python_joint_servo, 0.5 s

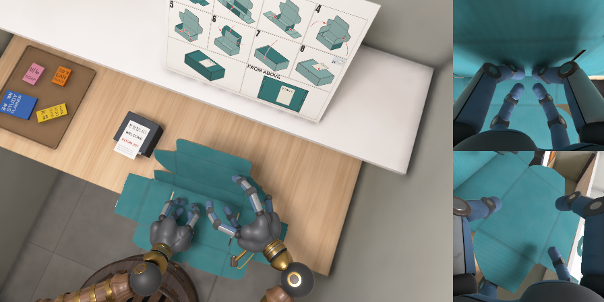R joints 74 6 -51 94 73 -83 -51, 658 -242 173, 50 79 -35, 56 2 83, 124, tips 0 -72 179, 72 0 179, 0 72 179, -74 -1 179. L joints -55 0 5 92 -37 -64 12, 577 -112 28, 71 -1 -70, -49 71 -50, 27, tips 0 22 177, 21 0 177, 0 -26 179, -25 0 179. Torso joints 519. Base. Camera 573 -261 1134, 21 8 -97, 35 -94 0
right.servo_j([1.284, 0.108, -0.888, 1.647, 1.270, -1.453, -0.895])
right.gripper.move(0.124)
right.move_thumb(0.000, -0.072, 0.179)
right.move_index(0.072, 0.000, 0.179)
right.move_middle(0.000, 0.072, 0.179)
right.move_ring(-0.074, -0.001, 0.179)
left.servo_j([-0.959, 0.004, 0.090, 1.613, -0.641, -1.125, 0.215])
left.gripper.move(0.027)
left.move_thumb(0.000, 0.022, 0.177)
left.move_index(0.021, 0.000, 0.177)
left.move_middle(0.000, -0.026, 0.179)
left.move_ring(-0.025, 0.000, 0.179)
torso.move(0.519)
base.move(0.000, 0.000, 0.000)

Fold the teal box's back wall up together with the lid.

right.servo_j([1.375, -0.029, -0.809, 1.725, 1.213, -1.654, -1.324])
right.gripper.move(0.125)
right.move_ring(-0.067, 0.002, 0.179)
left.servo_j([-0.957, 0.002, 0.092, 1.593, -0.640, -1.107, 0.222])
left.gripper.move(0.050)
left.move_thumb(0.000, 0.044, 0.186)
left.move_index(0.039, 0.007, 0.184)
torso.move(0.518)
